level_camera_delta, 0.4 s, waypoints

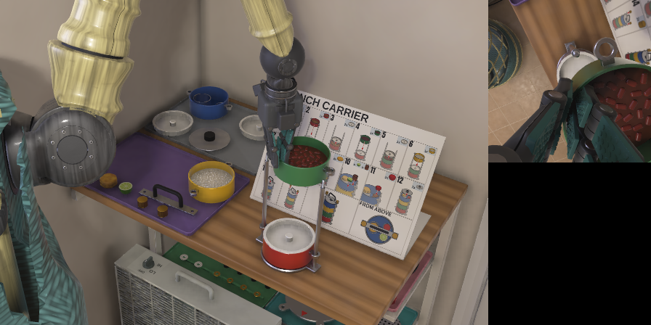R 90 840 1194, 1 100 1, 96 -2 27, 8. Base. Camera 1985, 1 59 81, 100 -2 0

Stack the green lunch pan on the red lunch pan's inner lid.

R485506482500496499492 B500500500
